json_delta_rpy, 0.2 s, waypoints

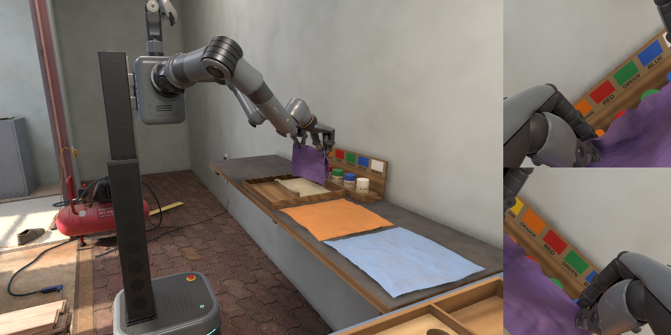R 602 -362 977, 25 0 -97, 96 13 25, 0, tips 17 40 124, 24 53 124, 6 50 126, -14 43 56. L 606 -187 975, 25 -2 -97, -97 6 -25, 0, tips 16 -37 124, 24 -53 126, 6 -51 125, -14 -43 56. Base. Camera -105 -1340 1218, 37 90 -25, 92 -39 -1

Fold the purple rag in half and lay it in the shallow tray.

{"right": {"position": {"x": -51.2, "y": 0.6, "z": -35.7}, "rotation": {"roll": 0.2, "pitch": -0.7, "yaw": 0.5}, "thumb": {"thumb_x": 3.0, "thumb_y": 21.5, "thumb_z": -8.6}, "index": {"index_x": -0.9, "index_y": -9.6, "index_z": -3.7}, "middle": {"middle_x": 0.0, "middle_y": -11.1, "middle_z": -5.9}, "ring": {"ring_x": 0.2, "ring_y": -0.6, "ring_z": 0.3}}, "left": {"position": {"x": -51.0, "y": 0.1, "z": -36.1}, "rotation": {"roll": 0.1, "pitch": -1.2, "yaw": 0.1}, "thumb": {"thumb_x": 3.4, "thumb_y": -23.2, "thumb_z": -9.0}, "index": {"index_x": -0.9, "index_y": 14.0, "index_z": -5.4}, "middle": {"middle_x": 0.0, "middle_y": 9.1, "middle_z": -5.1}, "ring": {"ring_x": 0.2, "ring_y": 0.6, "ring_z": 0.2}}, "base": {"forward": 0.1, "left": 0.0, "turn_left": 0.0}}
